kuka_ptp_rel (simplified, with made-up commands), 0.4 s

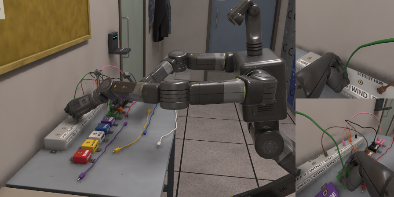R joints 99 3 -101 76 -143 86 -25, 673 32 867, 61 31 -73, 49 -87 3, 2, tips 18 34 107, 18 56 109, 6 45 63, -10 43 56, -22 42 51. L joints 101 26 -101 61 53 -39 111, 795 160 886, 45 -51 -74, -77 -63 -4, 2, tips 18 -34 107, 18 -56 109, 6 -45 63, -10 -43 56, -22 -42 51. Torso joints 182. Base. Camera 296 1335 1376, 14 -94 -32, -99 -15 1

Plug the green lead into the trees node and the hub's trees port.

R: PTP_REL {A1 0.59, A2 0.07, A3 0.36, A4 0.31, A5 0.43, A6 0.42, A7 -0.32}
R: GRIP(2.1)
R: SET_thumb({thumb_x -1.6, thumb_y -24.0, thumb_z 15.1})
R: SET_index({index_x -6.0, index_y 24.0, index_z 18.2})
L: PTP_REL {A1 0.55, A2 0.03, A3 0.35, A4 0.09, A5 1.09, A6 -0.57, A7 -0.87}
L: GRIP(2.1)
L: SET_thumb({thumb_x -2.7, thumb_y 24.1, thumb_z 15.1})
L: SET_index({index_x -6.2, index_y -25.0, index_z 19.9})
